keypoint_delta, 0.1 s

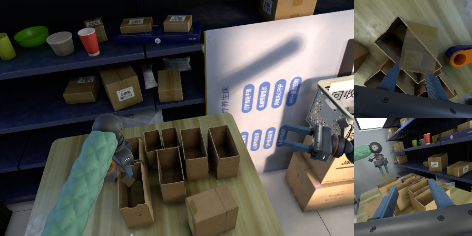R 310 639 553, -92 0 40, 40 0 92, 61. L -251 725 514, 0 100 0, -72 0 69, 48. Camera 979, -6 69 72, 100 9 0

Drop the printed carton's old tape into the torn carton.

R500500500500500500500500500 L501501505501499486498499514
